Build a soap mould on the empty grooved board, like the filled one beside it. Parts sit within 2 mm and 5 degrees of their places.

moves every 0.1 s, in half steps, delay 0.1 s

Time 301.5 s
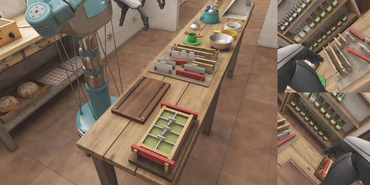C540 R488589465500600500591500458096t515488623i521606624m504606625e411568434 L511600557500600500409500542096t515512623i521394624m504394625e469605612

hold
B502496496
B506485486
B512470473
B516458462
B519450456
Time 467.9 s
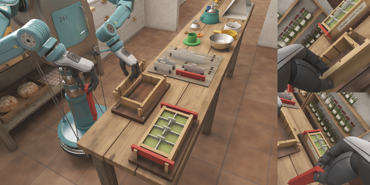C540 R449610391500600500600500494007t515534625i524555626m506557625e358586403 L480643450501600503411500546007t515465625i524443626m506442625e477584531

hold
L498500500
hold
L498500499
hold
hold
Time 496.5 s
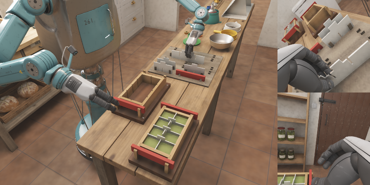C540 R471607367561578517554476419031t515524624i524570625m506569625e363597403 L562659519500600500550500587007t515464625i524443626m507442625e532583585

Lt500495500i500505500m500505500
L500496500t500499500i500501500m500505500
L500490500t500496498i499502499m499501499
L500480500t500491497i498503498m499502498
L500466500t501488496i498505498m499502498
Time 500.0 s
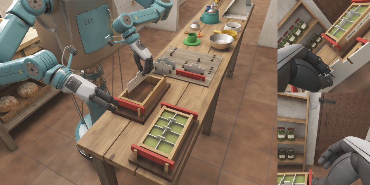C540 R471607367561578517554476419031t515524624i524570625m506569625e363597403 L495636446500600500418500557000t515460624i524446625m506446625e520591518

L498512499500490500500
L500516500500496500500e497500497
L500516500
L500514500
L500510500
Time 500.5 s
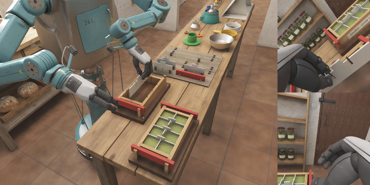C540 R471607367561578517554476419031t515524624i524570625m506569625e363597403 L495640445500600500413500549000t515460624i524446625m506446625e518593516

hold
hold
hold
L500500500500498498500
L500502502
L499506502497496497500
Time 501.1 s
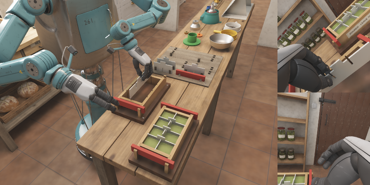C540 R471607367561578517554476419031t515524624i524570625m506569625e363597403 L495641445500600499413501549000t515460624i524446625m506446625e518594516

L497508503495496497500
L497506503495498497500
L500504500497498497500
L500502500
hold
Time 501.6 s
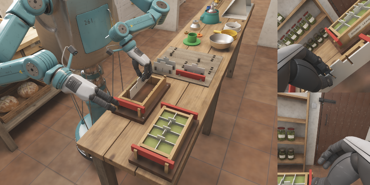C540 R471607367561578517554476419031t515524624i524570625m506569625e363597403 L494643446503600496411504546000t515460624i524446625m506446625e517595516

hold
hold
L500502500
hold
L500504500
hold
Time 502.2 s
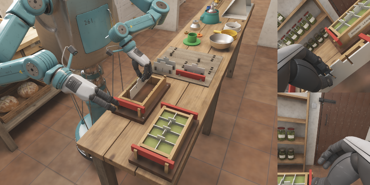C540 R471607367561578517554476419031t515524624i524570625m506569625e363597403 L494643446503600496411505546000t515460624i524446625m506446625e517595516

L498502500
L498502500
L500502500
L502502500
hold
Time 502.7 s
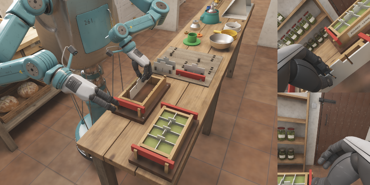C540 R471607367561578517554476419031t515524624i524570625m506569625e363597403 L494644446503600496411505546000t515460624i524446625m506446625e517596516

L502502500
hold
L500502500
L498502500
L498502500
L500504500
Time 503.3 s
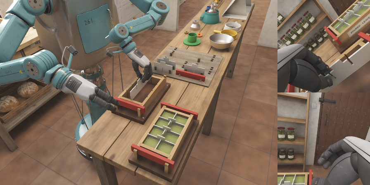C540 R471607367561578517554476419031t515524624i524570625m506569625e363597403 L494644446503600496411505546000t515460624i524446625m506446625e516596516

L500504500
L500504500
hold
L500500500
hold
L500500500
L500506500
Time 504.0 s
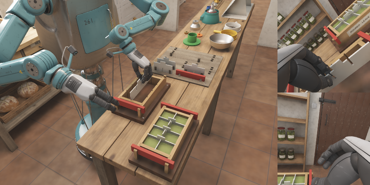C540 R471607367561578517554476419031t515524624i524570625m506569625e363597403 L494645446503600496411505546000t515460624i524446625m506446625e516597516

L500514500
L500520500
L500524500
L500526500
L500524500
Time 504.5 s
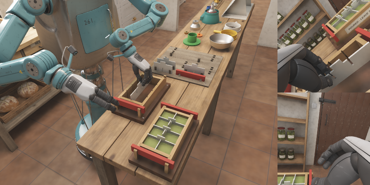C540 R471607367561578517554476419031t515524624i524570625m506569625e363597403 L494650446503600497411505546000t515460624i524446625m506446625e515598517

L500524500
L500524500
L500520500
L500512500
L500506500
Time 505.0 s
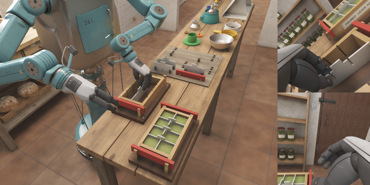C540 R471607367561578517554476419031t515524624i524570625m506569625e363597403 L494656446503600497411505546000t515460624i524446625m506446625e514601518

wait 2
Lt501495498i499503499m500502499
Lt499500500i500500501m500501500
Lt500501500i500499500m500499500
Lt500502500i500498500m500498500
Lt500502500i500497499m500497500
Lt500503500i500497500m500497500
Lt500505500i500495500m500495500
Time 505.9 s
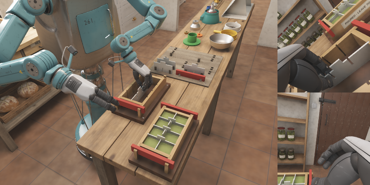C540 R471607367561578517554476419031t515524624i524570625m506569625e363597403 L494656446503600497411505546003t515462625i524445626m507444625e514601518

Lm500497500
hold
Lm500499500
L500492500
L500480500e507486496
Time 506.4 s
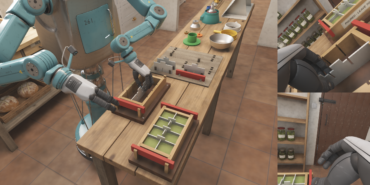C540 R471607367561578517554476419031t515524624i524570625m506569625e363597403 L494656446503600496411505546012t515467624i524440626m507440625e514601518

L500464500e511478495
L500448500e513476493
L502446500500506500500e516476498
L504462501500516502500
L512474505500526502500
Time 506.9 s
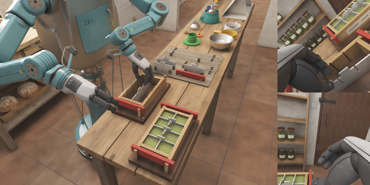C540 R471608367561578517554476419031t515524624i524570625m506569625e363597403 L494646446503600496412505547012t515467624i524440626m507439625e517597517

L524480513502534500500
L536478520502536500500
L547480524500538502500
L557484529500538502500e549464576
L566488533502538500500e547462583
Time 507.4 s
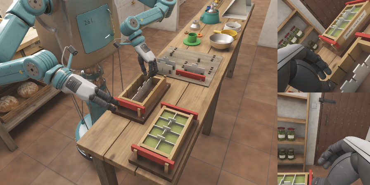C540 R471607367561577517554476419031t515524624i524570625m506569625e363597403 L502640450501600496430504571013t515467624i524440626m507439625e527590528

L571490536502536500500e540464587
L577494539500536502500e532464591
L582496542500538502500
L585498545502538500500
L586502547502538500500
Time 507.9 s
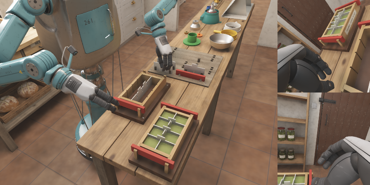C540 R471607367561577517554476419031t515524624i524570625m506569625e363597403 L521638460500600497458502591013t515467624i524440626m507439625e537580551

L587506545502538500500
L587506545502538500500
L585508543502538500500
L580512540500538500500
L575514537500538500500
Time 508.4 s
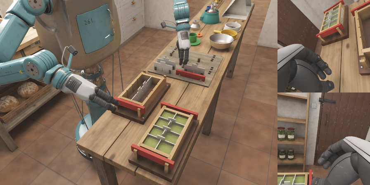C540 R471607367561577517554476419031t515524624i524570625m506569625e363597403 L544639472500600499491501600013t515467624i524440626m507439625e538573566

L569516537502538500500
L561518532502540500500
L552522527501540498500
L540524521500538498500
L529522516500534498500
